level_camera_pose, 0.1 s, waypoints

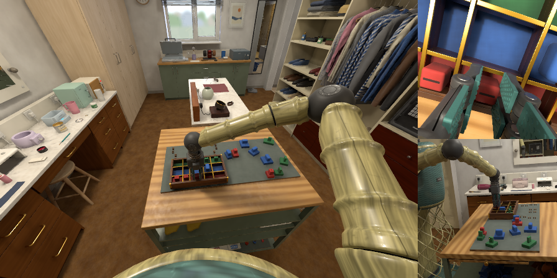R -64 642 486, 0 100 1, 99 -1 14, 23. Base. Camera 720, 0 63 77, 100 0 0
R484661372500600501599499514023 B500500500

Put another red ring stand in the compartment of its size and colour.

R484661371500600501599499514031
